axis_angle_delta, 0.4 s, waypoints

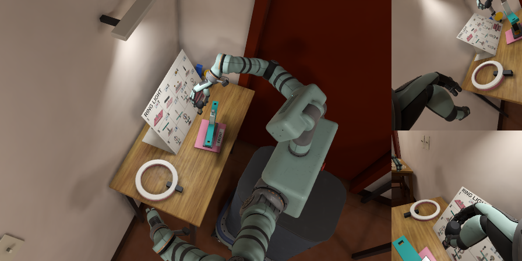R 485 -89 267, -25 39 -89, 84 54 0, 25, tips 12 21 104, 20 58 105, 5 59 105. L 379 415 220, 16 -7 -98, -89 42 -18, 33, tips 13 -16 104, 20 -62 105, 6 -62 105. Base. Camera 121 570 1364, 25 -42 -87, -86 -52 1

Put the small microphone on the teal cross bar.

right position: -6.6 5.9 -1.2; rotation: 0.03 0.02 1.00 13.2; gripper: 1.0; thumb: 0.2 1.8 -0.6; index: -0.1 -0.9 -0.2; middle: 0.0 -0.9 -0.3
left position: 0.0 0.0 0.0; gripper: 3.3; thumb: 0.0 0.0 0.0; index: 0.0 0.0 0.0; middle: 0.0 0.1 0.0
base: 0.0 0.0 0.0
